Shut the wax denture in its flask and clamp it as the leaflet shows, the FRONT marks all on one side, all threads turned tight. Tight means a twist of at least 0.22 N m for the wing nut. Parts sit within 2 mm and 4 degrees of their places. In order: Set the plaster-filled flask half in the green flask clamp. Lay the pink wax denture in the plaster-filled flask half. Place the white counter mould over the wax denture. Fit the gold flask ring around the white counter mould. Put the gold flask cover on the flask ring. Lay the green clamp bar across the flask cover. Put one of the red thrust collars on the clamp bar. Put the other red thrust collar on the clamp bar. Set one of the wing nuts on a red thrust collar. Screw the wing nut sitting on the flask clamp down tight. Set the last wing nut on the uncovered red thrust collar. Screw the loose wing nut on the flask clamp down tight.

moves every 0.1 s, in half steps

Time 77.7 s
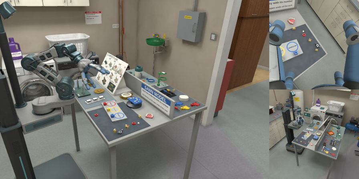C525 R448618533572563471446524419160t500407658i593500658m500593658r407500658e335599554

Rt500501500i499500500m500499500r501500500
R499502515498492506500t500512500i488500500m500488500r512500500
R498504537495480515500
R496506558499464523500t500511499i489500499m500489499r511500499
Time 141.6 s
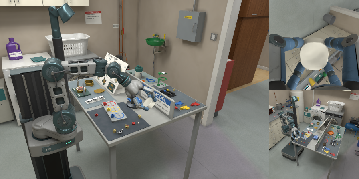C525 R522629487571571500565435461070t500456657i544500657m500545657r455500657e406578470

B429499500
B428499499
B427499500
B426499500
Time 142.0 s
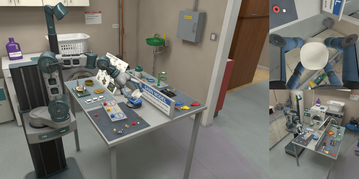C525 R505629515571571500565435462070t500456657i544500657m500545657r455500657e389578497

B426499500
B426500499
B426500499
B426500501
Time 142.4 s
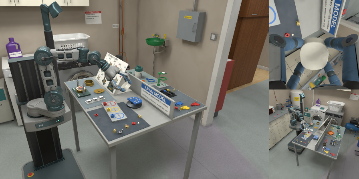C525 R487629542571571500566435462070t500456657i544500657m500545657r455500657e371578525

B427500502
B429500502
B431500502
B432500502
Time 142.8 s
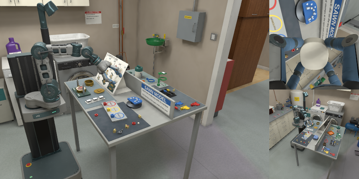C525 R470629569571571501566435462070t500456657i544500657m500545657r455500657e354578551

B434500501
B437500501
B439500501
B442500501
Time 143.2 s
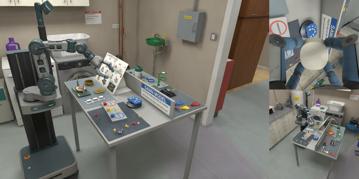C525 R454629594571571501566435462070t500456657i544500657m500545657r455500657e339578575

B445500502
B449500502
B452500501
B456500501
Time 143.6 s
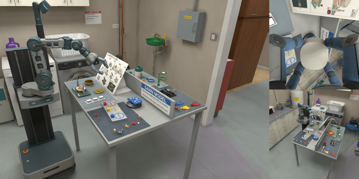C525 R441629613571571501566435463070t500456657i544500657m500545657r455500657e326578594

B460500501
B464500501
B468500501
B472500501
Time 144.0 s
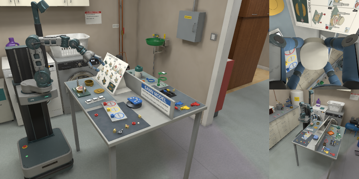C525 R432629627571571501566435463070t500456657i544500657m500545657r455500657e317578608

B477500500
B482500500
B486500500
B491500501
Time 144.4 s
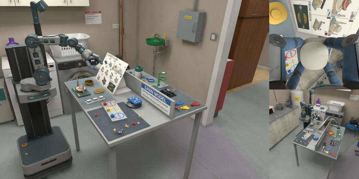C525 R428629634571571501566435463070t500456657i544500657m500545657r455500657e312578615

B496500501
Rt500510498i481499494m499481494r519499494
Ri481499494m499481494r519499494
Ri481499494m499481494r519499494
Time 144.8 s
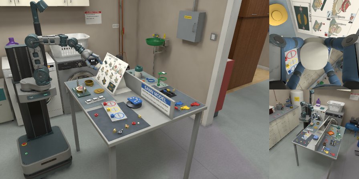C525 R427629635571571501566435463070t500455657i544500657m500544657r455500657e312578616

Ri482499495r519499495
hold
hold
R478508499499498512500i482499495m499481495r519499495
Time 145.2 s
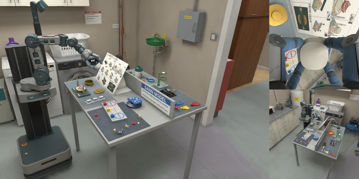C525 R427630635570571501567435463070t500455657i544500657m500544657r455500657e312578616

R455518499496496524500i482499495m499481495r519499495
R433528497494494525500i482499495m499481495r519499495
R420538498494492525500i482499495m499481495r519499495
R414546499493492527500i482499495m499481495r519499495
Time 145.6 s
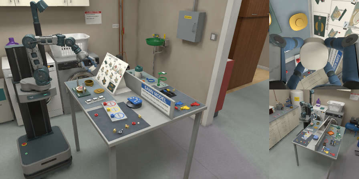C525 R412637635556583501579447469070t500455657i544500657m500544657r455500657e308579614

R416552497494492532500i482499495m499481495r519499495
R424560499495492544500i482499495m499481495r519499495
R430566499496492559500i482499495m499481495r519499495
R440576499497494561500i482499495m499481495r519499495
